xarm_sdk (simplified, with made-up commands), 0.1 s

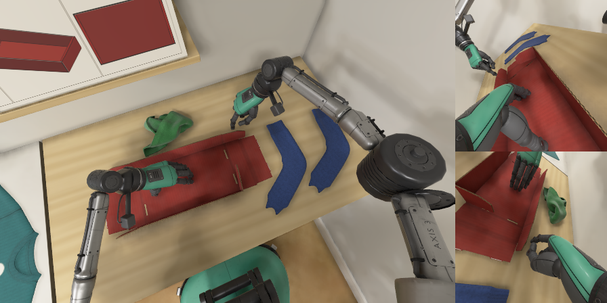R 613 -266 55, -9 -26 -96, 29 92 -27, 0, tips 33 78 95, 28 110 121, 6 40 64, -10 38 59, -22 37 55. L 505 47 15, 2 -3 -100, 0 100 -3, 96, tips 15 11 123, 21 -106 124, 4 -106 125, -13 -107 122, -28 -103 103. Base. Camera 300 -54 676, 35 -14 -93, -38 -93 0
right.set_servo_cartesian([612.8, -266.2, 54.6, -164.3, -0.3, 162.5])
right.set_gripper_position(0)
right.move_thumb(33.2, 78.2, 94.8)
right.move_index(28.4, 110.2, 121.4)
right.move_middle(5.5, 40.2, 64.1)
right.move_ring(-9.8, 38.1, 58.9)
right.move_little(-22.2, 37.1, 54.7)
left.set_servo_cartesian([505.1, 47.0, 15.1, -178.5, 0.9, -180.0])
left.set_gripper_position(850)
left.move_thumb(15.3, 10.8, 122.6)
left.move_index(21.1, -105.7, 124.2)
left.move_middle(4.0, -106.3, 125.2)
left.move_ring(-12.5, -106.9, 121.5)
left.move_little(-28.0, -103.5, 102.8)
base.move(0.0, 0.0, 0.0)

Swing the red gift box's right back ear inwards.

right.set_servo_cartesian([615.1, -266.5, 52.1, -164.3, -0.5, 162.5])
right.move_thumb(33.2, 79.0, 94.6)
right.move_index(29.2, 111.1, 121.0)
right.move_middle(5.5, 40.4, 64.7)
right.move_ring(-9.8, 38.1, 58.8)
right.move_little(-21.6, 37.2, 55.3)
left.set_servo_cartesian([503.3, 50.1, -2.6, -180.2, -0.2, -180.4])
left.set_gripper_position(772)
left.move_thumb(12.5, 7.8, 122.9)
left.move_middle(5.0, -99.3, 127.3)
left.move_little(-28.2, -104.4, 102.2)
